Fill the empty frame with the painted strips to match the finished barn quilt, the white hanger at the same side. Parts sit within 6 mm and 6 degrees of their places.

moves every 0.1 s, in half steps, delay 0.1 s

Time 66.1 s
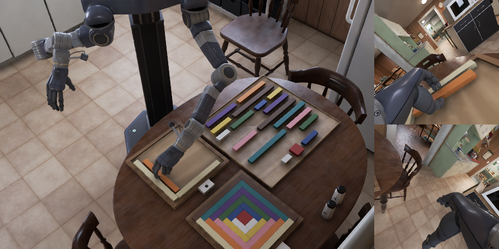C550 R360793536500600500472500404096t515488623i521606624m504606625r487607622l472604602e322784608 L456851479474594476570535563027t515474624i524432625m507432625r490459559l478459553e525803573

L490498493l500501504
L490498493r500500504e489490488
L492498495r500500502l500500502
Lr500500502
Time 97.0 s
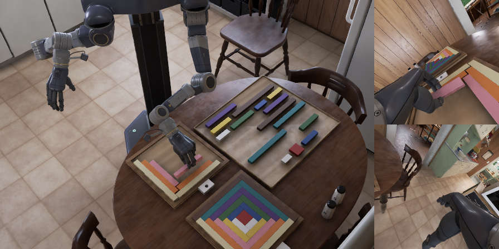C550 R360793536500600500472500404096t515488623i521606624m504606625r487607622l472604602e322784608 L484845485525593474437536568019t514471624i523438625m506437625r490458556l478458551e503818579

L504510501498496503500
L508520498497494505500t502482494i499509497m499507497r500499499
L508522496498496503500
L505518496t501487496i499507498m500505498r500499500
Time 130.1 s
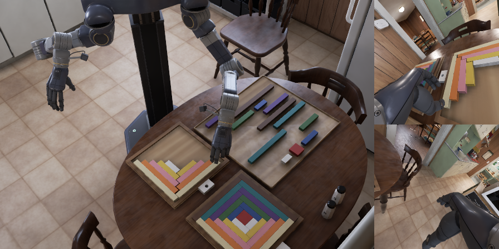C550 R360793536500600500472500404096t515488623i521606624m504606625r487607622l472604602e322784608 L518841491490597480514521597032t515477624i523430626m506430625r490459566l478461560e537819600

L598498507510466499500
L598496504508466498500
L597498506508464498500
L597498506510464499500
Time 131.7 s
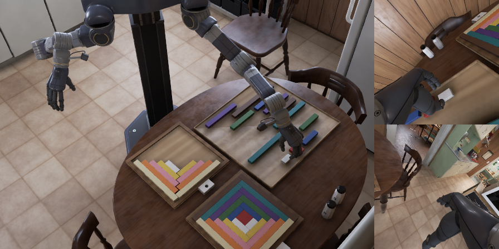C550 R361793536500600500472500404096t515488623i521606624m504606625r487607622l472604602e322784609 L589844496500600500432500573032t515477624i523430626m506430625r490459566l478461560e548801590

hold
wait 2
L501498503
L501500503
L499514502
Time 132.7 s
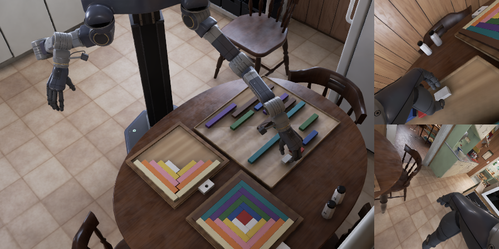C550 R361793536500600500472500404096t515488623i521606624m504606625r487607622l472604602e322784609 L589851495500600500431500573030t515476624i523431626m506430625r490459566l478461560e546803590

L501510503t500495500i500506500m500505500
Lt500495500i500505500m500505500
L499500502t500498499i500502499m500501499
Lt501490497i500505498m500504498r500500498l501499498
Lt501483494i499508497m500507496r500500497
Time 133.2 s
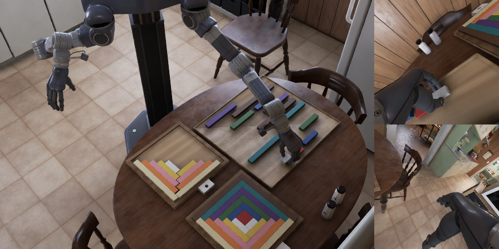C550 R361793536500600500472500404096t515488623i521606624m504606625r487607622l472604602e322784609 L589852495500600500431500573021t515472624i523436625m506435625r490459566l478461560e546803590

Lt502481494i499509497m500508497r500500497l501500497
Li498510497m500509497r500500497l500500497
L501492503r500500497
L501484503r500500497l500500498
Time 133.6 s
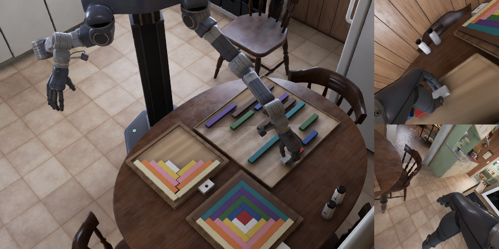C550 R361793536500600500472500404096t515488623i521606624m504606625r487607622l472604602e322784609 L589852496500600500431500573019t515470624i523437625m506436625r490459562l479460556e546803590

L493468503r500500497l501499498
L480452501498500499500
L454452501498500496500r500499497l500499498e504508512
L422466502496500495500e493524517
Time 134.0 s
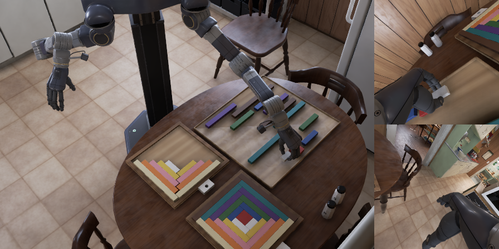C550 R361793536500600500472500404096t515488623i521606624m504606625r487607622l472604602e322784608 L586844495501600499431501573019t515470624i523437625m506436625r490459559l479460554e547804591

L401482502494500494500e482534517
L392492501493500493500r499499498l500499498
L392498501493500493500
L392500501493500496500
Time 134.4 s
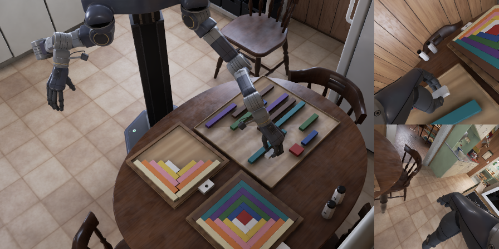C550 R360793536500600500472500404096t515488623i521606624m504606625r487607622l472604602e322784608 L565841495506600494432509572019t515470624i523437625m506436625r490458557l478459552e541812595

L392500501493502496500
L392500501493502493500e470520495
L392500501493500493500e472514489
L391500502494500494500e468510484
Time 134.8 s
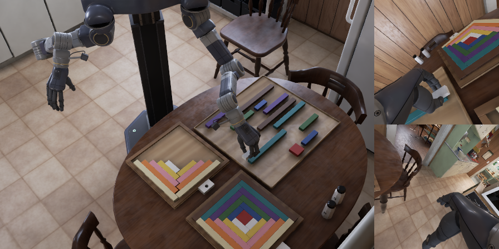C550 R360793536500600500472500404096t515488623i521606624m504606625r487607622l472604602e322784608 L541841495511599488433516572019t515470624i523437625m506436625r490458556l478458551e534817594

L392500501494500494500e464508479
L394500502493500493500e463506476
L394502502493500493500e461502472
L394500502492500495500e457498467
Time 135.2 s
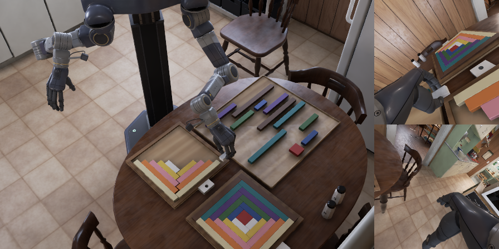C550 R360793536500600500472500404096t515488623i521606624m504606625r487607622l472604602e322784608 L517841494517597483434524571019t515470624i523437625m506436625r490458556l478458551e526818589

L392500501493500496500
L394500502494500494500
L399500501494500494500
L406502501494500494500
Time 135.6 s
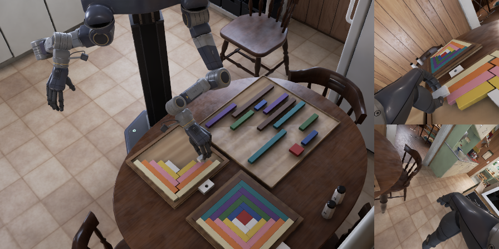C550 R360793536500600500472500404096t515488623i521606624m504606625r487607622l472604602e322784608 L494841494521595478435531569019t515470624i523437625m506436625r490458556l478458551e515817581

L421508503493500496500e454486472
L438512503495500497500
L460512502497500498500
L478514500
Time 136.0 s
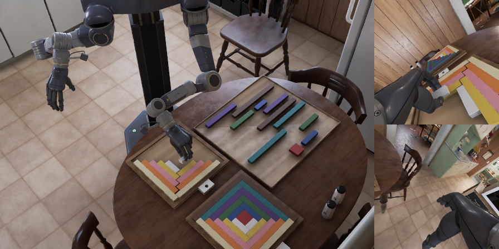C550 R360793536500600500472500404096t515488623i521606624m504606625r487607622l472604602e322784608 L478843494525593474436536568019t515470624i523437625m506436625r490458556l478458551e506815577

L493510500
L499504502
hold
hold
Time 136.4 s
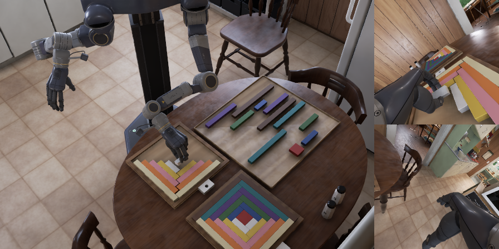C550 R360793536500600500472500404096t515488623i521606624m504606625r487607622l472604602e322784608 L476845493525593474436536568019t515470624i523437625m506436625r490458556l478458551e505815577

hold
L505510503
L508520503501498503500
L507522500
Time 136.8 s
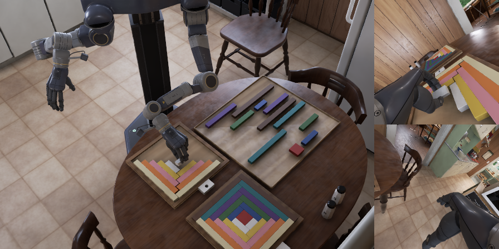C550 R360793536500600500472500404096t515488623i521606624m504606625r487607622l472604602e322784608 L476848494524594474435535567019t515470624i523437625m506436625r490458556l478458551e506816577

L503516495t501486496i500507498m499506498r500499500
L501510496t500495499i500502499m500502499
L501506498t500501500i500499500m500499500r500501500
Lt500502500i499498500m500498500r500501500
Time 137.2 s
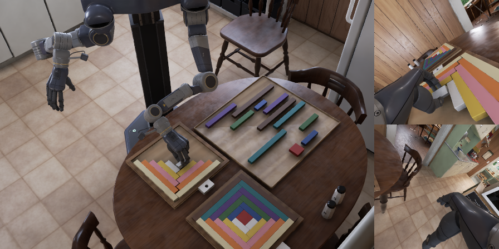C550 R360793536500600500472500404096t515488623i521606624m504606625r487607622l472604602e322784608 L477851492524594475435535567021t515471624i524436625m506435625r490458556l478458551e505816578

L502500501t500503500i499497500m500497500
Li500498500
Lt500501500i500498500l500500501
Lt500501500r500501504l500501501
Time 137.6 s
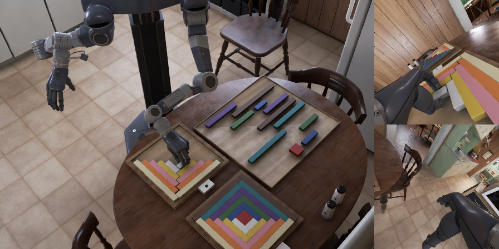C550 R360793536500600500472500404096t515488623i521606624m504606625r487607622l472604602e322784608 L477851492524594474435535567026t515474624i523433625m506432625r490458556l478458551e505816578

Li500499500m500499500l501502505
L502498501i501499500r500501507l500501503
L507498497l501502504
L510498492r500500504l501502503
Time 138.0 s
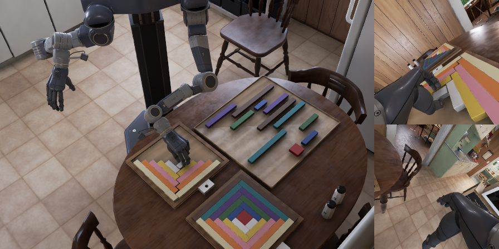C550 R360793536500600500472500404096t515488623i521606624m504606625r487607622l472604602e322784608 L477851492524594474435535567028t515474624i524432625m506431625r490460563l478460555e505816577

L513498492r500500502
L509498494r500500502l500500502
L507500497
L503498499
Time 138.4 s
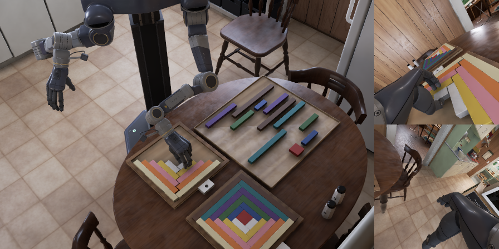C550 R360793536500600500472500404096t515488623i521606624m504606625r487607622l472604602e322784608 L479851490524594474435535567029t515475624i524432625m506431625r490460566l479462558e505816577

L499494504l500499501
L497486508t500505500i500495500m500495500
L500474507t500514500i500487500m500487500
L511464505i500487500m500487500
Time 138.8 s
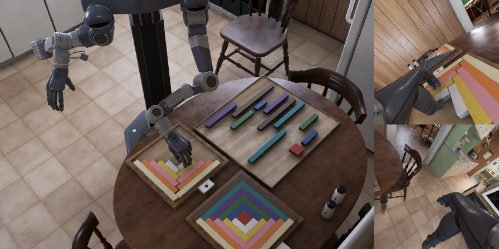C550 R360793536500600500472500404096t515488623i521606624m504606625r487607622l472604602e322784608 L478848491524594474435535567040t515481624i524426625m506426625r490460566l478461559e506815577

L542462506502500504500t500508500
L574468511504500505500e554506516
L597480513506500506500e564510530
L607492515507500504500e560514540
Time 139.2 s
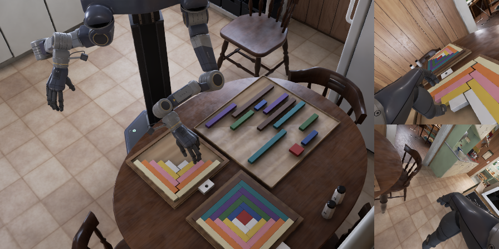C550 R360793536500600500472500404096t515488623i521606624m504606625r487607622l472604602e322784608 L492841493521595477434531568056t515489624i524418625m506417625r490460566l478461559e516817581

L612496516507500504500e556514546
L612498516506502506500e551512546
L610498515507502507500
L612500516507500507500
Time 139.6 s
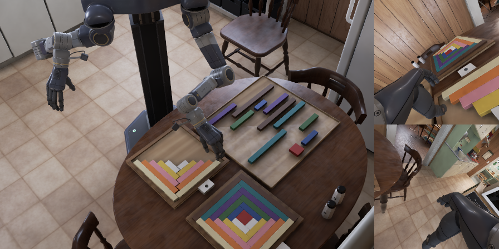C550 R360793536500600500472500404096t515488623i521606624m504606625r487607622l472604602e322784608 L516841496516597482433524571056t515489624i524418625m506417625r490460566l478461559e527819591

L613498514506500506500
L613498514507500504500e538496530
L612498516507500504500e538490525
L612498516506500506500e535488523
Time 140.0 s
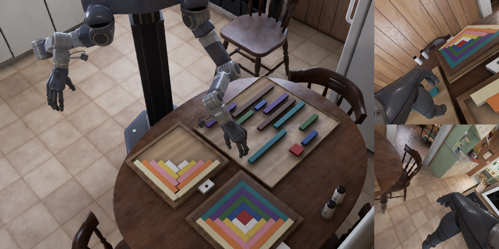C550 R360793536500600500472500404096t515488623i521606624m504606625r487607622l472604602e322784608 L541841499512598487433518572056t515489624i524418625m506417625r490460566l478461559e535819598

L610498515506500506500e533486519
L610498515506500506500e533482512
L610498515506500506500e533478508
L612498516506500506500e534472503
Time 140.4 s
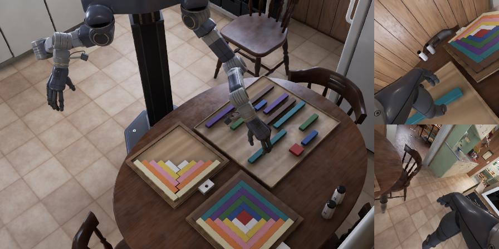C550 R360793536500600500472500404096t515488623i521606624m504606625r487607622l472604602e322784608 L565841502507599492432511573056t515489624i524418625m506417625r490460566l478461559e542815602

L612498516507500504500e533468498
L610498515507500504500e530464494
L603500515506500506500e528462490
L592502513504500505500e525464488
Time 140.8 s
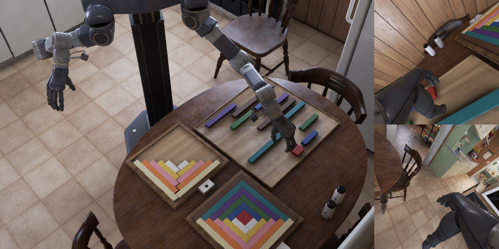C550 R361793536500600500472500404096t515488623i521606624m504606625r487607622l472604602e322784609 L588841505502600497432504573056t515489624i524418625m506417625r490460566l478461559e549808601

L574506511503500502500
L557508509503500502500
L534510506
L517510504
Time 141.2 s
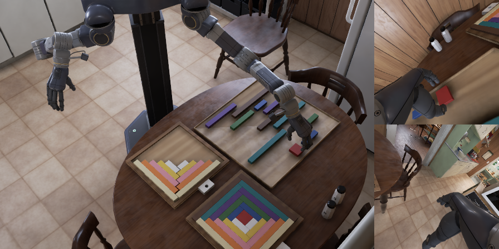C550 R361793536500600500472500404096t515488623i521606624m504606625r487607622l472604602e322784608 L601843507500600500432500573056t515489624i524418625m506417625r490460566l478461559e552802598

L506506502
hold
hold
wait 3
L496498502
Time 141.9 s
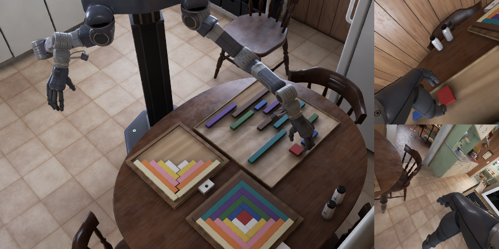C550 R361793536500600500472500404096t515488623i521606624m504606625r487607622l472604602e322784608 L602844507500600500432501573056t515489624i524418625m506417625r490460566l478461559e552802598

hold
L499500502
hold
hold
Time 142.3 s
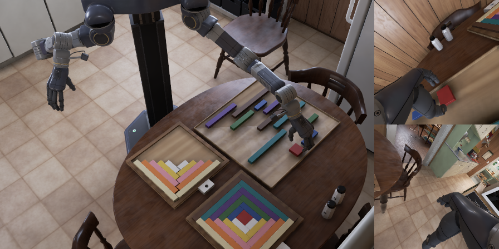C550 R361793536500600500472500404096t515488623i521606624m504606625r487607622l472604602e322784608 L602844507500600500432500573056t515489624i524418625m506417625r490460566l478461559e552803598

L499512502500498500500
L498528503
L498532503
L501526503t500495500i500504500m500504500
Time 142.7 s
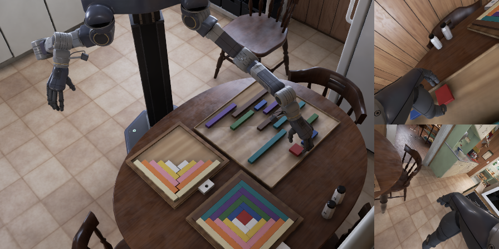C550 R361793536500600500472500404096t515488623i521606624m504606625r487607622l472604602e322784608 L602848507500600500431500573056t515489624i524418625m506417625r490460566l478461559e551804598

L501518503t500494500i500505500m500505500
L499508502i500505500m500505500
L499502502t500496500i500505500m500505500
Lt500501500i499500500m500501500
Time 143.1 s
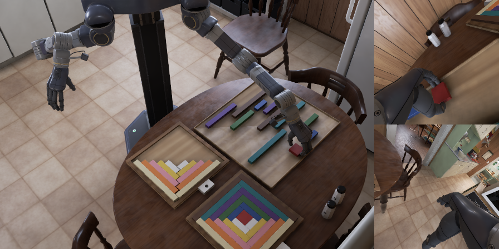C550 R361793536500600500472500404096t515488623i521606624m504606625r487607622l472604602e322784608 L602852507500600500431500573046t515484624i524423625m506423625r490460566l478461559e550805598

L501500503t501493499i499503500m500503499r500500499
Lt501484497i499506499m500506498r500500497l501500497
Lt501480496i500509499m500508498
Lr500500497
L499494502t501480496i499511498m500510498r500500497l501500498
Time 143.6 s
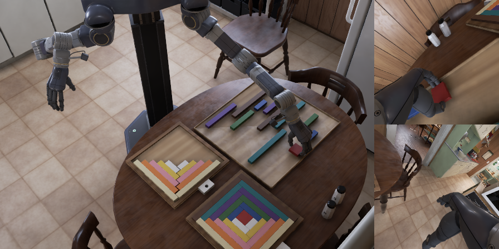C550 R361793536500600500472500404096t515488623i521606624m504606625r487607622l472604602e322784608 L602852508500600500431500573043t515481624i524424625m506424625r490460563l479461557e550805598

L499484502l500500498
L494470501r500500497l500500498
L486454500t502480496l500500498
L461452498r500499497l500499498
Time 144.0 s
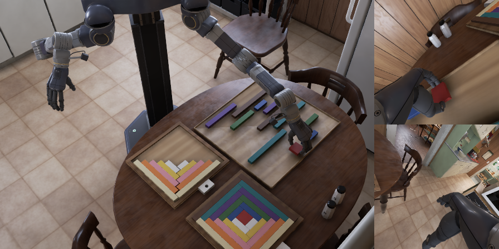C550 R361793536500600500472500404096t515488623i521606624m504606625r487607622l472604602e322784608 L601848507500600500431500573042t515482624i523424625m507424625r490460560l479461554e551804598

L427462498498500499500e495518516
L404480497497500498500e486530517
L397492497497500498500r500499498l500499498e478534512
L395498496497500498500e472532506
